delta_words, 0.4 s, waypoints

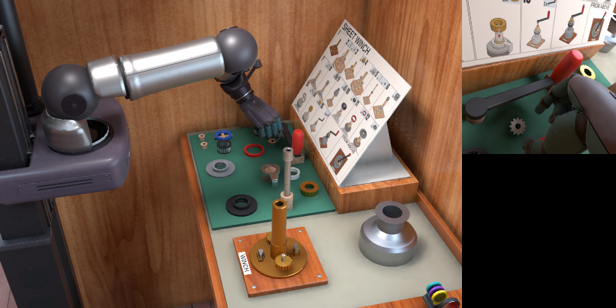R 83 898 1373, 13 98 15, 76 0 -65, 21, tips 15 21 124, 15 72 126, 6 44 74, -10 41 66, -21 39 60. Base. Camera 954, -2 57 82, 100 3 0

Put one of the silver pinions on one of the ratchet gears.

R right 8 down 31 away 13 ccw 2 open 1t500501500i500499500m499500500l500500500 B500500500
